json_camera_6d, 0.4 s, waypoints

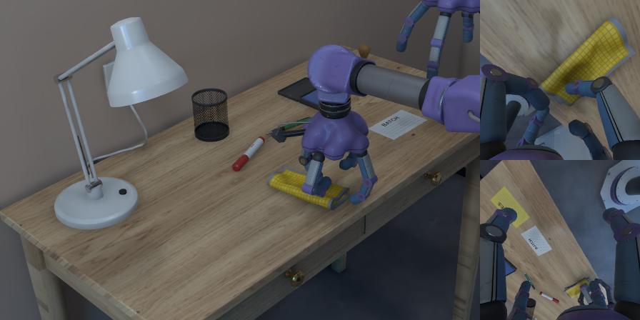R 443 -223 1682, 5 85 52, -53 46 -71, 195, tips 0 -110 179, 109 0 179, 0 109 179, -109 0 179. L 191 58 1597, 7 83 56, -79 -29 54, 52, tips 0 27 177, 34 0 132, 0 -44 178, -34 0 132. Camera 917, -5 -85 -52
{"right": {"position": [0.443, -0.223, 1.682], "rotation": [0.848, 0.241, -0.472, -0.528, 0.464, -0.711], "gripper": 0.195, "thumb": [0.000, -0.110, 0.179], "index": [0.109, 0.000, 0.179], "middle": [0.000, 0.109, 0.179], "ring": [-0.109, 0.000, 0.179]}, "left": {"position": [0.191, 0.058, 1.597], "rotation": [-0.610, 0.478, -0.632, -0.789, -0.294, 0.540], "gripper": 0.052, "thumb": [0.000, 0.027, 0.177], "index": [0.034, 0.000, 0.132], "middle": [0.000, -0.044, 0.178], "ring": [-0.034, 0.000, 0.132]}}

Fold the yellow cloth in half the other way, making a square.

{"right": {"position": [0.443, -0.223, 1.682], "rotation": [0.848, 0.241, -0.473, -0.528, 0.464, -0.711], "gripper": 0.195, "thumb": [0.000, -0.110, 0.179], "index": [0.109, 0.000, 0.179], "middle": [0.000, 0.109, 0.179], "ring": [-0.109, 0.000, 0.179]}, "left": {"position": [0.191, 0.066, 1.603], "rotation": [-0.611, 0.479, -0.631, -0.789, -0.299, 0.537], "gripper": 0.052, "thumb": [0.000, 0.027, 0.177], "index": [0.034, 0.000, 0.132], "middle": [0.000, -0.044, 0.178], "ring": [-0.034, 0.000, 0.132]}}
